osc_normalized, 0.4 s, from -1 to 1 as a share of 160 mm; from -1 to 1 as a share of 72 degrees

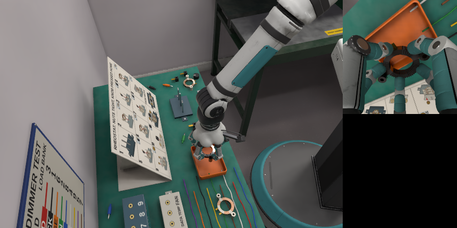R 565 246 91, 0 -1 -100, 93 37 0, 49, tips 0 -30 146, 30 -10 146, 20 27 146, -20 27 146, -28 -9 146. Camera 555 717 884, 16 -60 -78, -98 -17 -7

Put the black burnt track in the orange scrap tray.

[-0.008, 0.020, -0.062, 0.003, -0.002, 0.007, 0.57, 0.000, 0.000, 0.000, 0.000, 0.000, 0.000, 0.000, 0.000, 0.000, 0.000, 0.000, 0.000, 0.000, 0.000, 0.000]
